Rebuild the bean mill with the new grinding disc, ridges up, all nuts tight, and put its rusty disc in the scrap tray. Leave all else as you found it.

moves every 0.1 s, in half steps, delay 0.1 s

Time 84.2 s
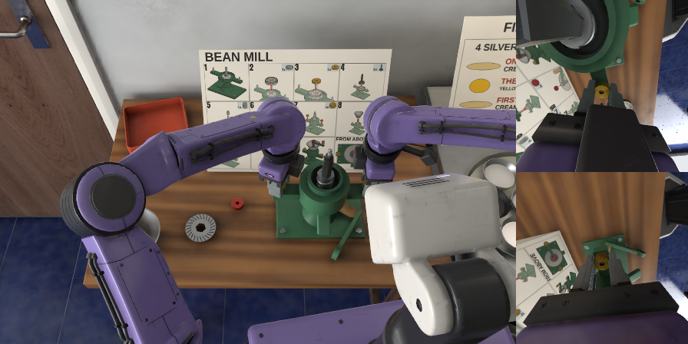C557 R551713380500600500516500401027e631649354 L504713381500600500478500402026e446629328

R500498500500348500500 L496500499500346502500e556446477
R500498500500348500500 L496500499500344502500
R500498500500348500500e505544509 L496500499500346502500
R500498500500348500500 L496500499500346502500
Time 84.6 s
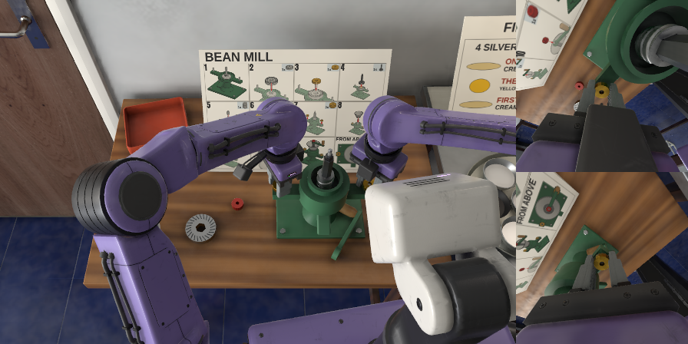C557 R551713380500600500587500451026e632657356 L504713381500600500563500423026e456620323

R500498500500348500500e501546508 L498500500500346502500e571462473
R500498500500348500500 L498500500500346502500
R500498500500348500500 L498500500500346500500
R500498500500348500500e501546506 L498500500500348500500
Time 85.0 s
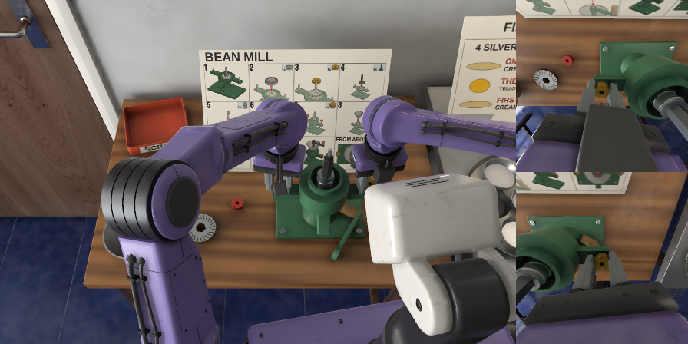C557 R551713380500600500593500537026e632664357 L504713381500600500600500502026e468614319

R500498500500348500500 L498500500500348500500
R500498500500356500500 L498500500500356502500
R500502500500396500500 L498500500502396500500
hold
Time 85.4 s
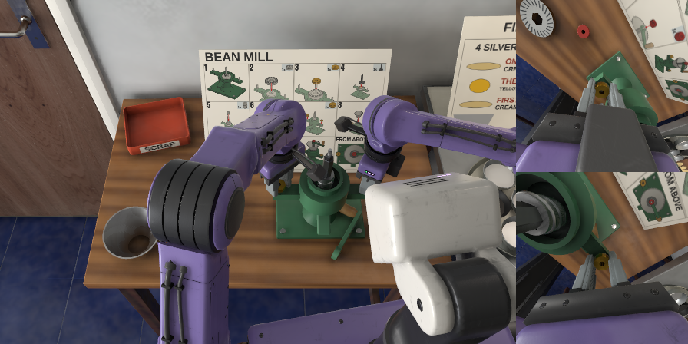C557 R551713380500600500535500594026e631671358 L504713381500600500566500575026e481612315

hold
hold
hold
R500496500 L500496500
R500492498 L500492500498500502500
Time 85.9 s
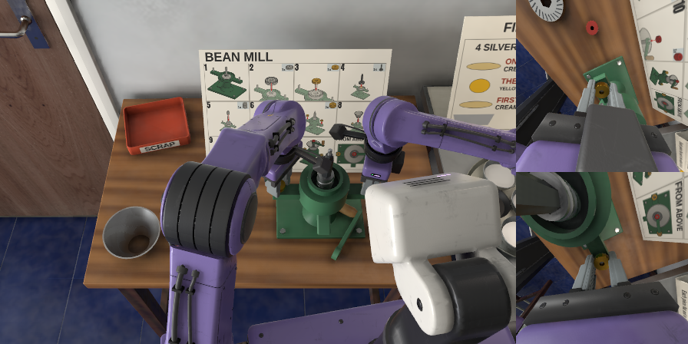C557 R551713380500600500528500596026e631671358 L504713381500600501560500580026e482611314

hold
hold
R500498500 L500498500500500500500
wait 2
R500482500e496494501 L500482498
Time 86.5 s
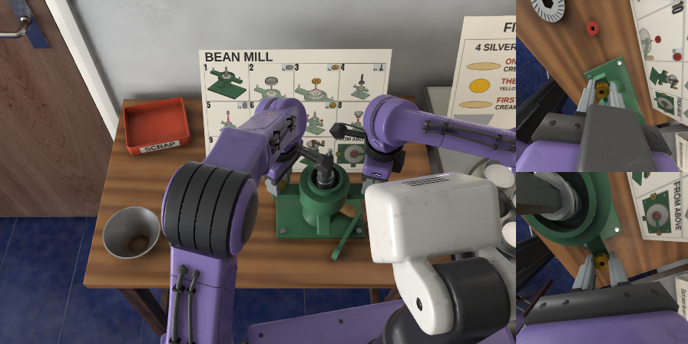C557 R551712380500600500528500596026e631671358 L504712381499600500560501580026e482611314

R503468496500506500500e502486498 L496466497500502500500
R516462486500526500500e514478490 L479456493500506500500
R533474471500552500500 L458460485500512500500
R554508456500582500500 L429496477500518500500e444484481
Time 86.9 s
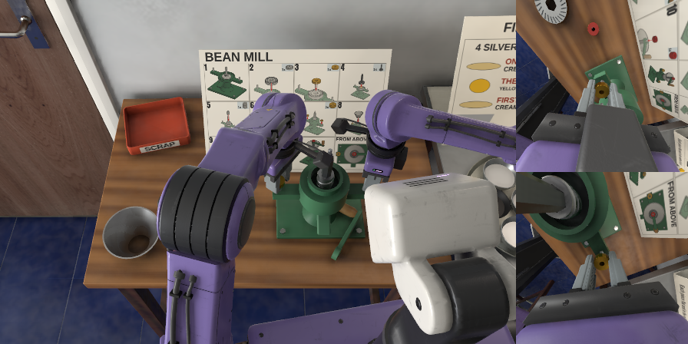C557 R553707379500600500536500593026e633668357 L502707381499600500562500579026e479609311

R566544444500604500500 L409538471500524500500
R570584440500612500500 L410586470500524500500
R565608446498610500500 L423616474500522500500
R551624457498596500500e552542452 L448632482500518500500
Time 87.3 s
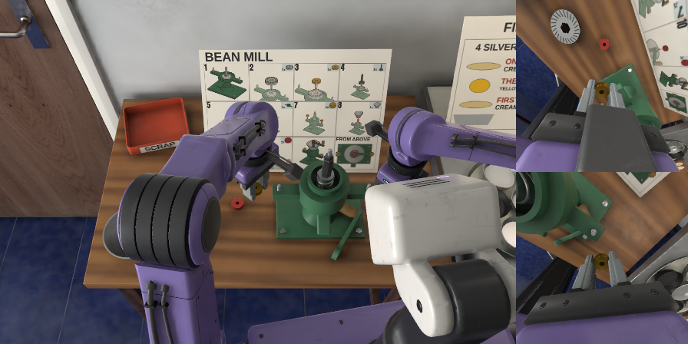C557 R563716370500600501581500558026e646668347 L488714376500600500572500570026e470610312

R537626469498578500500e534548465 L470634487500514502500e491528545
R521610481500552500500e517544480 L487618494500510502500e504548565
R510586489500530500500e506534491 L496594497
R505558497 L500564500
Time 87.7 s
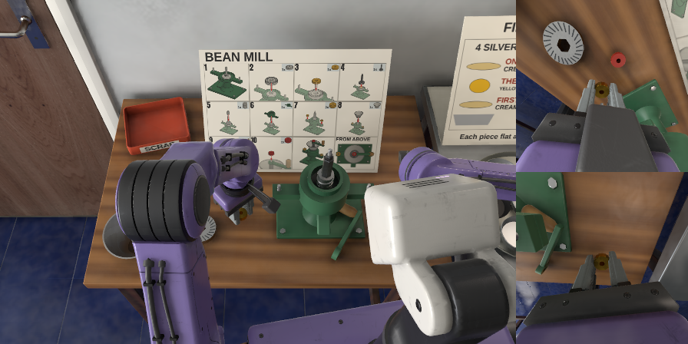C557 R570736365500600500598500518026e650676342 L482736374499600499577501564026e469617323

R500538498 L500540500
R500520500 L500520500
R500508500502500500517 L500508500502500500518
hold
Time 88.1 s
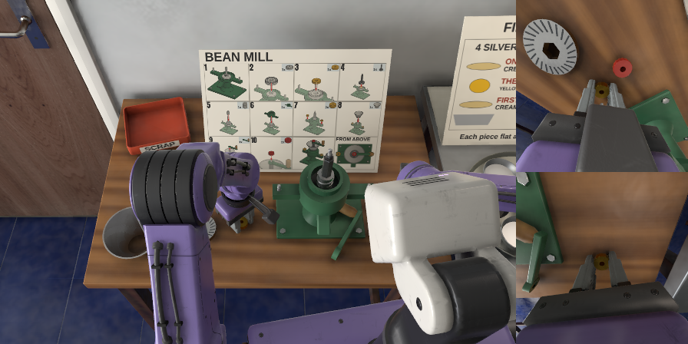C557 R570743365500600500599500515032e650678342 L482743374499600500577501564029e470620326

hold
hold
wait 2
L500482500
L500458500498500498500
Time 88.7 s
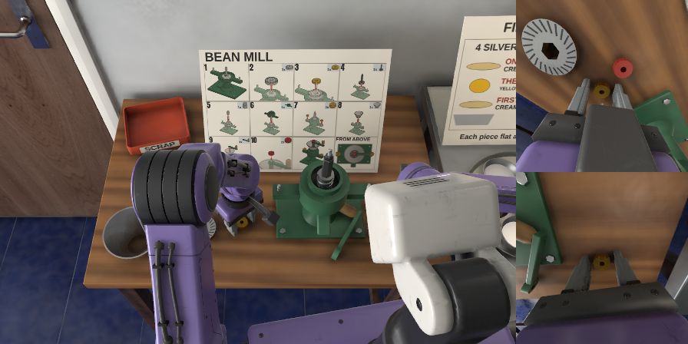C557 R570743365500600500599500515043e650678342 L482743374499600500577501563044e470620326

L500420500497498495500
L500388500493496491540
L510364504492492487540
L523354508487490482540
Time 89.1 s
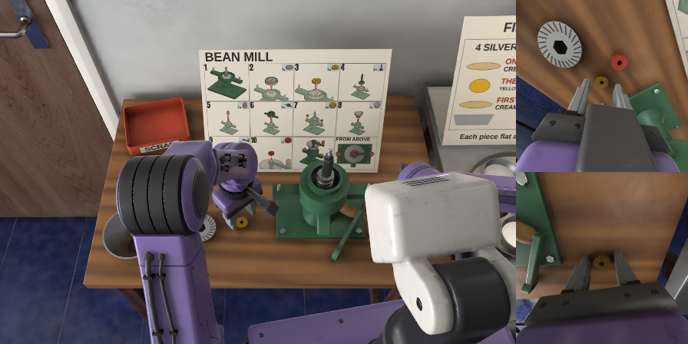C557 R570743365500600500599500515043e650678342 L482729374502600498576499565068e465613317

L554360517481486477511
L585374526476484472500
L617396531471480465500e493522531
L636418534466478460500
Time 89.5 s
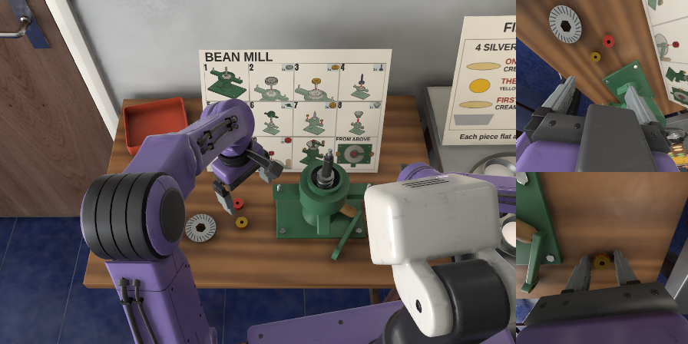C557 R570743365500600501599500515043e650678342 L492706377516598489570496571094e462611314

L647442531462476460500
L646464527462478462500
L621486517468482469500
L590502506475486476500
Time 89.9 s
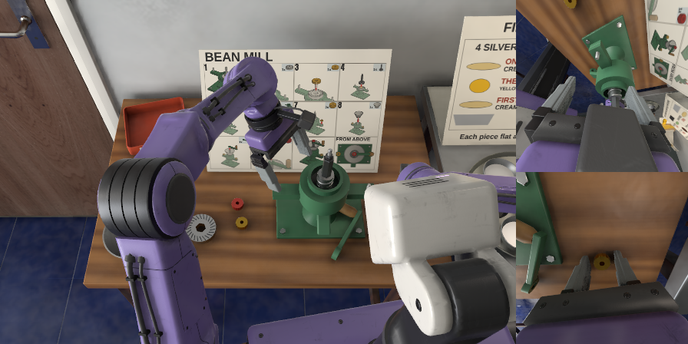C557 R570743365500600501599500515043e650678342 L516696382539588473559498580094e465620325

L551508500
hold
hold
hold
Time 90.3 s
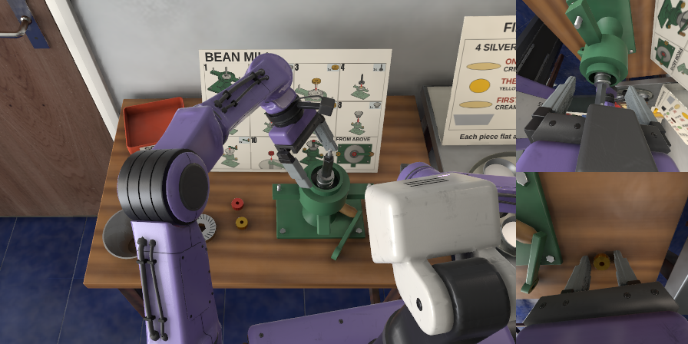C557 R570743365500600501599500515043e650678342 L524697382547582468556500583094e466622328

hold
L500500500
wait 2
L511516494
L520532487
L525542484
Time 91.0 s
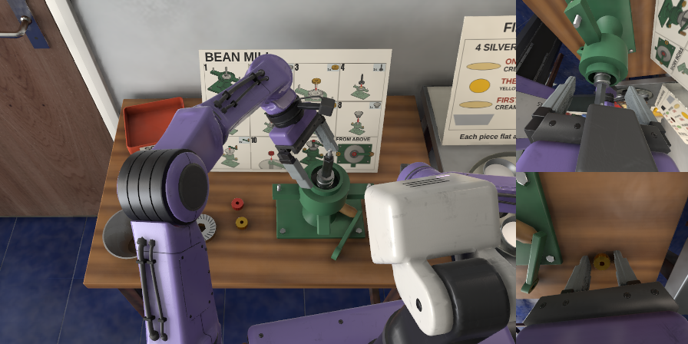C557 R570743365500600501599500515043e650678342 L525698382548582468556500583094e467623329

L520536487
L511522492
hold
L502502498
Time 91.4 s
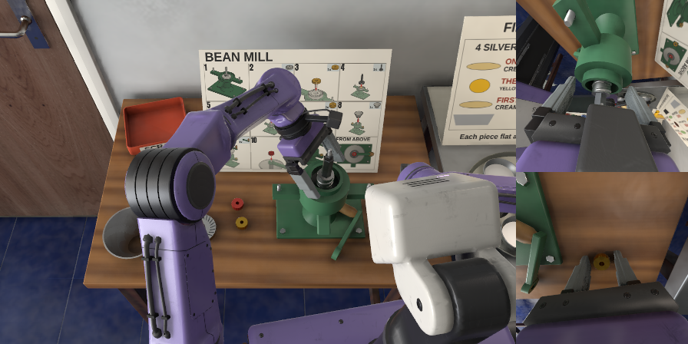C557 R570743365500600500599500515043e650678342 L529704380547582468556500583094e468624330

hold
L500500500500500500460
L500500500500500500460
L500500500500500500460
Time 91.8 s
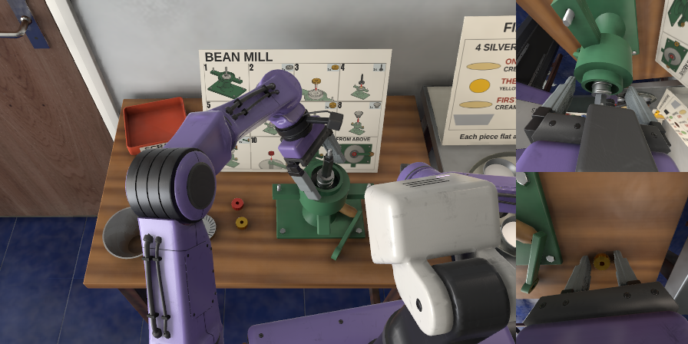C557 R570743365500600500599500515043e650678342 L529704380547582468556500583073e468624330

L500500500500498500490
L500500500500498500490
L500500500500500500490
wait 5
L500486500
L500468500
L500434500
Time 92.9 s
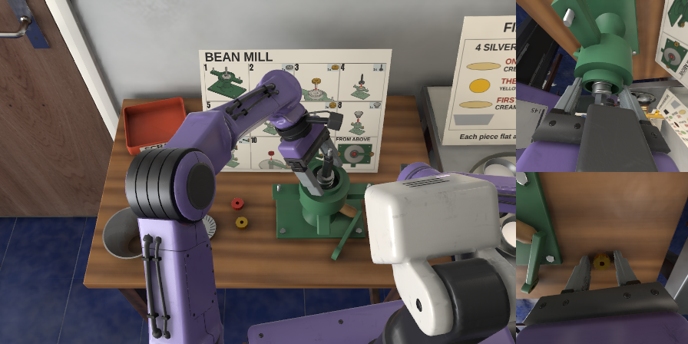C557 R570743365500600500599500515043e650678342 L529704380547582468556500583070e468623329

L500404500
L500370500
L498348500
L500334500
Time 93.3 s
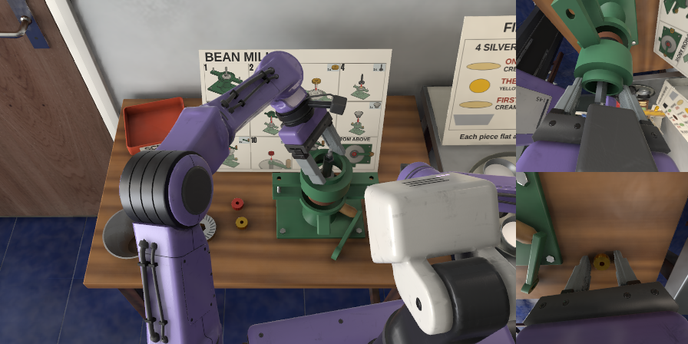C557 R570743365500600500599500515043e650678342 L529687380547582468555500583070e467618324

R500496498 L496334499
R500480498 L477354502500498498500
R498458500500502500500 L448384508500496498500
R494420501500510500500 L406434516500494498500
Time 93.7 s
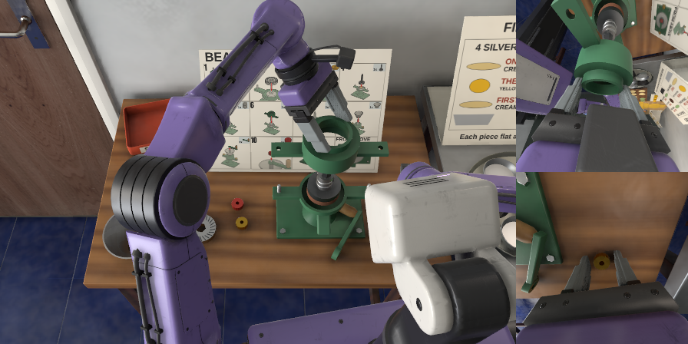C557 R570741365500600500599500515043e650677342 L527661380547582469555500583070e466616320

R487390504500520500500 L371480520500492498500
R476366508500530500500e481444519 L351522523500490500500
R464354512498540498500 L347548522500490500500
R451352518498548500500 L351566521498492500500
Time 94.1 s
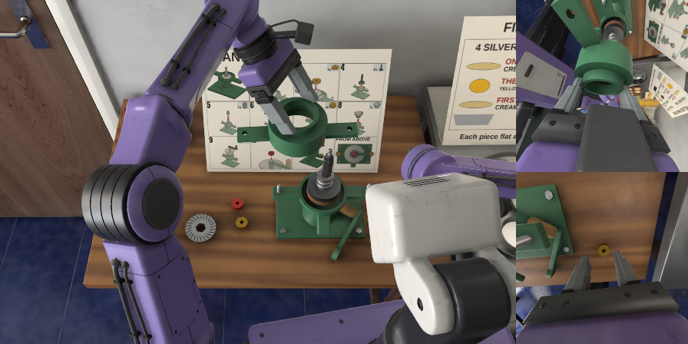C557 R568723366499600501600501502043e648668344 L506658384549582471551499586070e454617318

R440354521498552500500 L357578522498492500500
R429358525498558500500 L361588521498492502500
R421362528498562500500e416400533 L365592519500492502500
R414366529500566500500e405400525 L368598518500492500500
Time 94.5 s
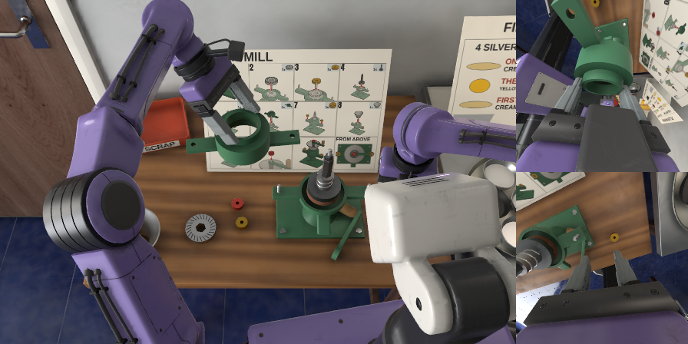C557 R557698370500600500596500472043e637651351 L482672387551582473547500588070e443622319

R408372532500568500500 L372602518500492500500
R399384535500572500500 L378610517500492500500
R395400538500574500500 L384614518500492500500
R401436535502570500500 L390622515500492500500
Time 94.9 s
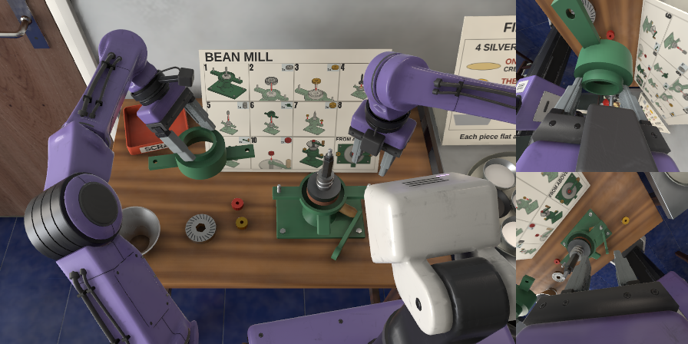C557 R541677376500600499577499436043e618634352 L460690391552582475543500590070e435631322

R416474529502560500500e411464502 L399628514500492500500
R446512520502542500500 L415634513500494502500
R472532512500526502500 L431634511500494502500
R491530507 L458620508e484572526
